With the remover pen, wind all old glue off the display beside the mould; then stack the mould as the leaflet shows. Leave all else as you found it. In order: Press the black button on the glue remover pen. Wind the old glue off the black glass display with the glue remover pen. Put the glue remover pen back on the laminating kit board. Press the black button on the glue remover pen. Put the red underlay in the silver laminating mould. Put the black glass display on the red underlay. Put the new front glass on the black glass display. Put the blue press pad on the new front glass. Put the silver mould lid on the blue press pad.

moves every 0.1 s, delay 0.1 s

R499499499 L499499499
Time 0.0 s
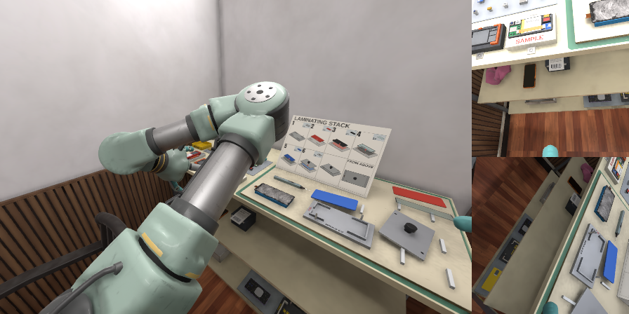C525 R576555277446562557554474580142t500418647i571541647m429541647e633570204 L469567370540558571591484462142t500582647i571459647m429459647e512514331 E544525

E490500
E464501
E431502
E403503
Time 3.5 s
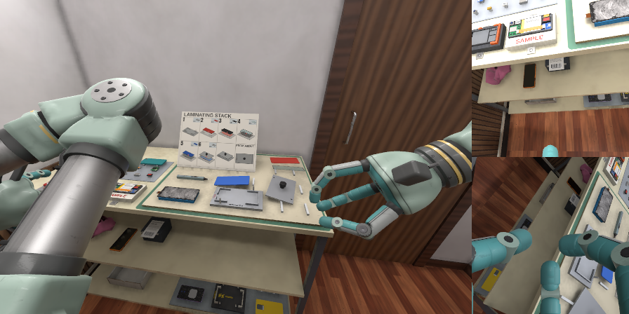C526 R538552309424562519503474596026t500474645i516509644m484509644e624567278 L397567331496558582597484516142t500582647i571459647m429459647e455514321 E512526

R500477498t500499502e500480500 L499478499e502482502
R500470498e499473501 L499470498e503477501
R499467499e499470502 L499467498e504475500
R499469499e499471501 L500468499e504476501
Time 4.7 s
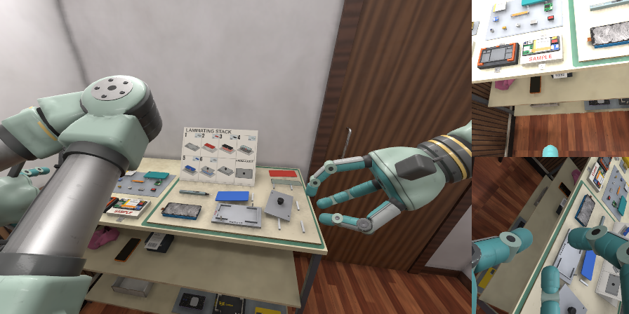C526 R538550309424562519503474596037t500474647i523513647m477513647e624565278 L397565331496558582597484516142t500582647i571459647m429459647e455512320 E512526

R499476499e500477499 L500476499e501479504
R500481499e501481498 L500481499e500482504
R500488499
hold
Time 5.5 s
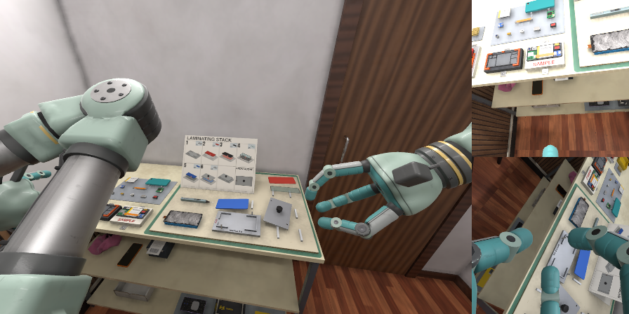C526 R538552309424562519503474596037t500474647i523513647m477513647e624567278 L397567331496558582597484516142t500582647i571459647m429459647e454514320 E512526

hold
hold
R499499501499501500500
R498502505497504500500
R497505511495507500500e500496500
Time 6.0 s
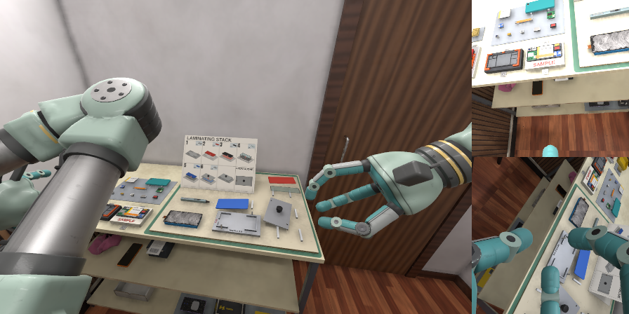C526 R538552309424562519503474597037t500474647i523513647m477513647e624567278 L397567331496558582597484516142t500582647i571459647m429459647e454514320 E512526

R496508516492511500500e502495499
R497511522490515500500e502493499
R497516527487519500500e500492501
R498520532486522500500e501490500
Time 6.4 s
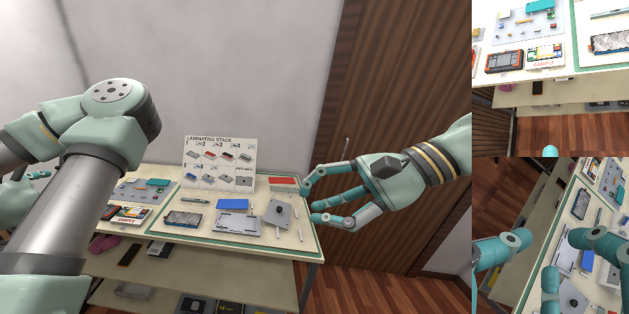C526 R537555315427564523516483597037t500474647i523513647m477513647e624565278 L397567331496558582597484516142t500582647i571459647m429459647e454514320 E512526

R500525537484525501500e503488498
R504530540484528501500e502487498
R508535542483531501500e501488499
R513538543484534501500e503487498
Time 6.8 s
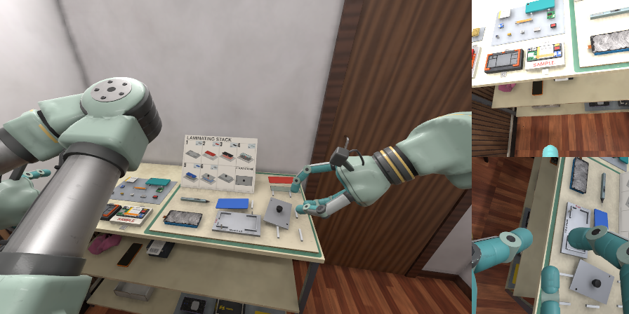C526 R537564328434569530543501590037t500474647i523513647m477513647e625561278 L397566331496558582597484516142t500582647i571459647m429459647e455513320 E512526

R519542543484536502500e503486497 Le502504502
R525546542486537502500e504488495
R532547541487537502500e504487495
R538547537489537502500e503485495
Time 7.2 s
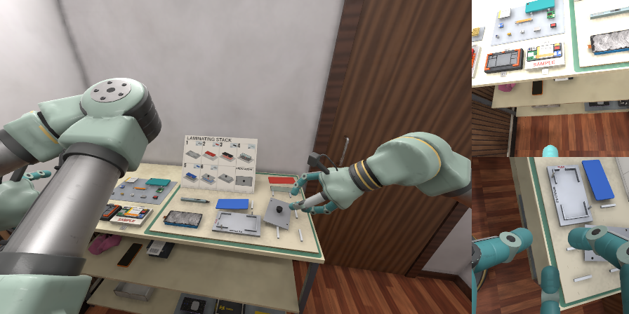C526 R544579343448574541575517564037t500474647i523513647m477513647e626557276 L397567331496558582597484516142t500582647i571459647m429459647e454514320 E512526

R543546534490536503500e504487494
R547546529492535503500e504487493
R550543524494534503500e504489493
R551540519495532502500e504489493
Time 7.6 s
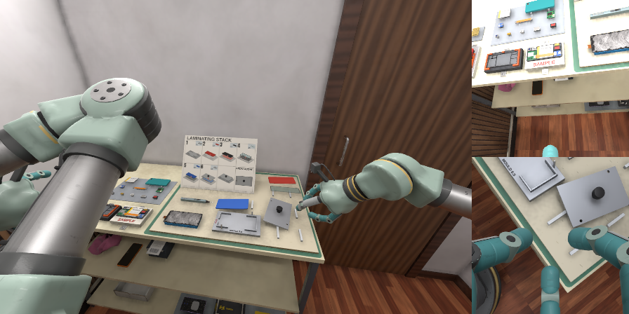C526 R558595355464578551593525527037t500474647i523513647m477513647e628552273 L397567331496558582597484516142t500582647i571459647m429459647e455514320 E512526

R551536514497529502500e502491496
R548532511498525502500e502491496
R545527507499522502500e502492496
R541524504499519502500e502494496
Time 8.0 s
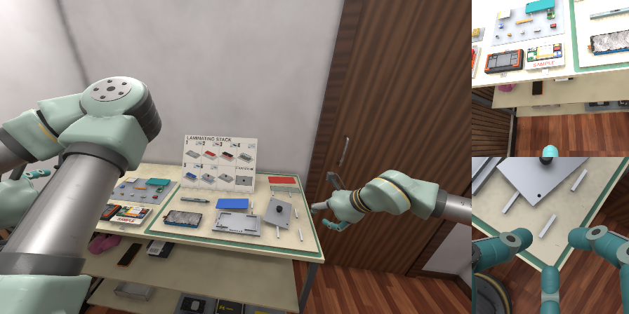C526 R575608361479580557596528495037t500474647i523513647m477513647e629549271 L397567331496558582597484516142t500582647i571459647m429459647e454514320 E512526

R535518502500516502500e502495496
R528514500500513501500e501497498
R520509499500509501500e501498498
R512505499500506500500e499499501
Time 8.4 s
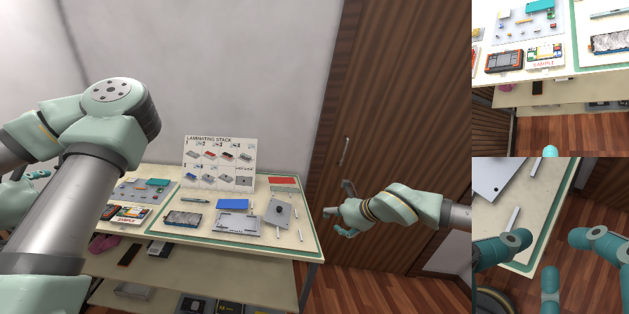C526 R587614362488580559593530478037t500474647i523513647m477513647e630547269 L397567331496558582597484516142t500582647i571459647m429459647e454514320 E512526

R506502499
hold
hold
hold
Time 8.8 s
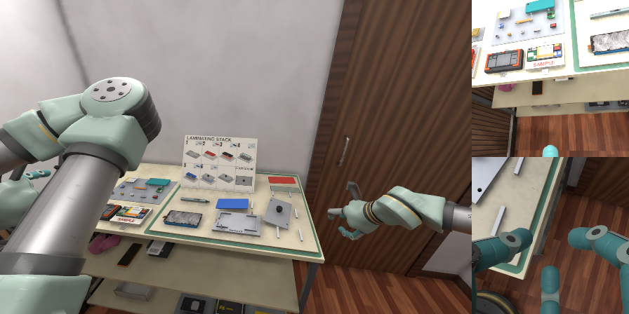C526 R590615362490580560592530475037t500474647i523513647m477513647e630547269 L397567331496558582597484516142t500582647i571459647m429459647e454514320 E512526

B500500501
B502498505
B504496514
B507493524
L500499500 B511490534
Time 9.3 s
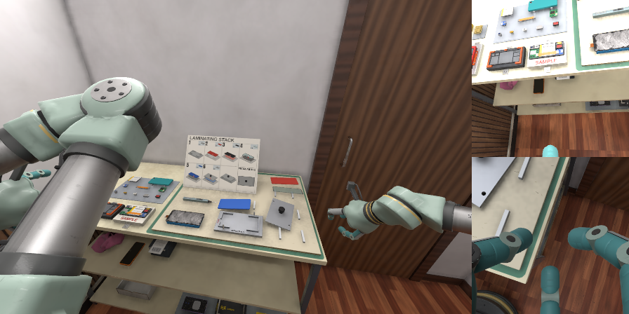C526 R590615362490580560592530475037t500474647i523513647m477513647e631547270 L398567331496558582597484516142t500582647i571459647m429459647e455514321 E512526

B514487543
B516484552
B519482559
B521481566
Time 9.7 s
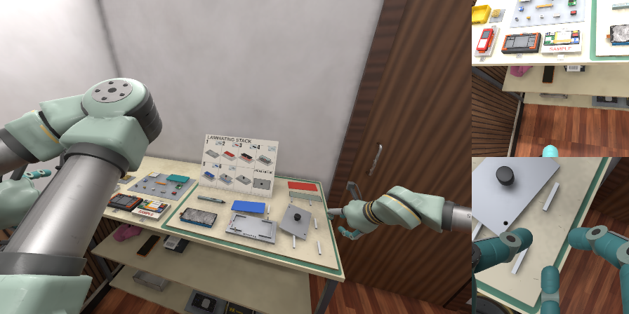C526 R590615362490580560592530475037t500474647i523513647m477513647e630547269 L397567331496558582597484516142t500582647i571459647m429459647e455514321 E512526

B523480572
B525478577
B527476581
B527476584
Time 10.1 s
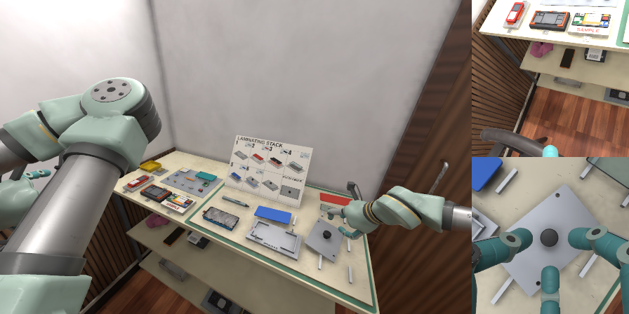C526 R590615362490580560592530475037t500474647i523513647m477513647e630547270 L397567331496558582597484516142t500582647i571459647m429459647e454514321 E512526

B527476586
B528476586
R498497499500500500500 B528476585
B527476583
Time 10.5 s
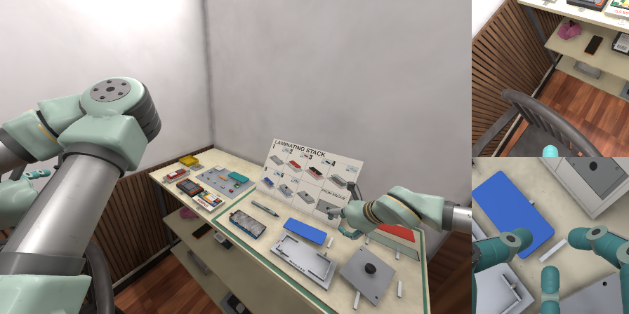C526 R589615362490580559592530475037t500474647i523513647m477513647e630547269 L397566331496558582597484516142t500582647i571459647m429459647e454514321 E512526

B525477580
B524478575
B522480570
R498498498 B520482564
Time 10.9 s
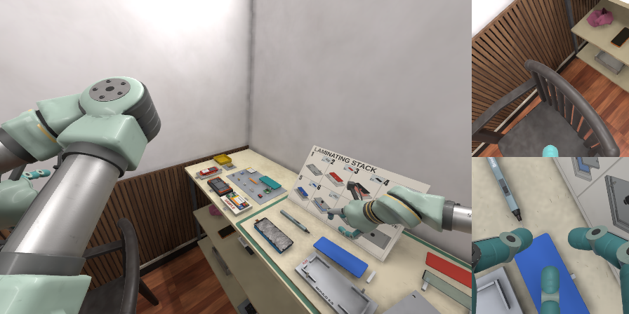C526 R589615362490580559592530475037t500474647i523513647m477513647e630547269 L397566331496558582597484516142t500582647i571459647m429459647e454513320 E512526

B518484557
B516486548
B513488539
B509491530
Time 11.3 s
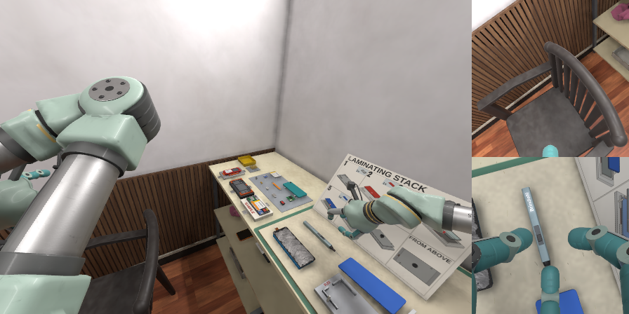C526 R589615362490580559592530474037t500474647i523513647m477513647e630547269 L397567331496558582597484516142t500582647i571459647m429459647e454513320 E512526

B506493521
B503496511
hold
hold
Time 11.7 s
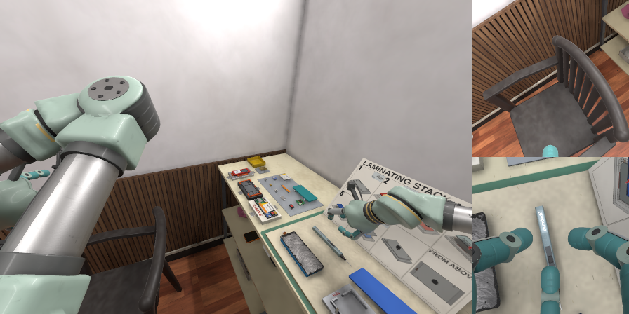C526 R589615362490580559592530475037t500474647i523513647m477513647e630547269 L397566331496558582597484516142t500582647i571459647m429459647e454513320 E512526

hold
hold
hold
hold
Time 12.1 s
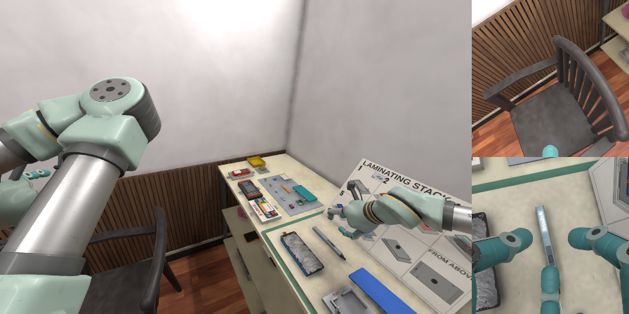C526 R590615362490580559592530475037t500474647i523513647m477513647e630547269 L397567331496558582597484516142t500582647i571459647m429459647e454514320 E512526

hold
hold
E497501
E480509
E450523
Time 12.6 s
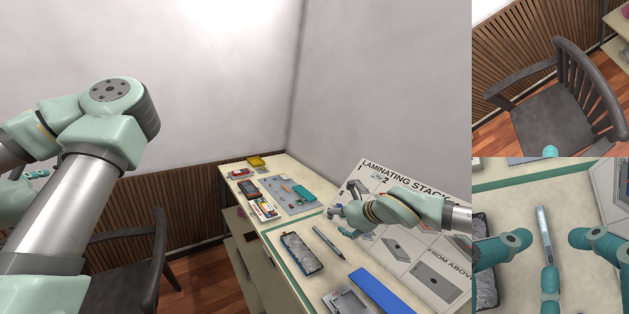C526 R587615364489580559592530476037t500474647i523513647m477513647e630547271 L396566329495558582597484518142t500582647i571459647m429459647e453513320 E511526

E415539
E386552
E372558
E376557
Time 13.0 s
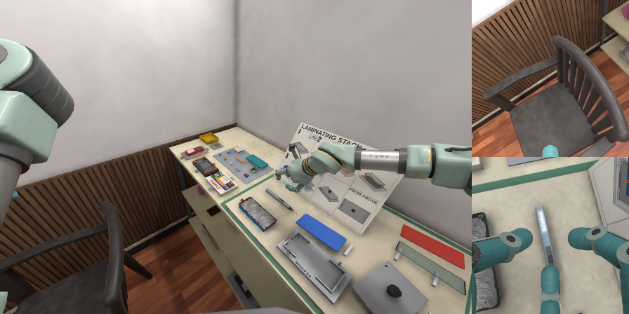C537 R527611388467580550594530514037t500474647i523513647m477513647e602543319 L364562282464558573582484554142t500582647i571459647m429459647e420509295 E488537

E397547
E431532
hold
hold
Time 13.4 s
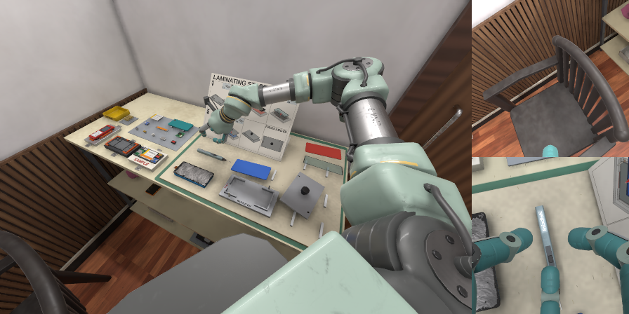C546 R469607389451580536583530546037t500474647i523513647m477513647e563539351 L354559232440558556558484580142t500582647i571459647m429459647e402506264 E468546

hold
hold
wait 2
R499511500
R497524501
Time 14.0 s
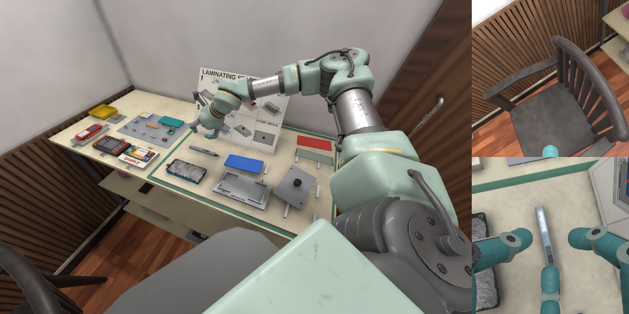C547 R466607389451580535583530548037t500474647i523513647m477513647e561539352 L354559230439558555557484581142t500582647i571459647m429459647e401506263 E467547

R496539502500499500500
R495544502
R497540502
R498531500
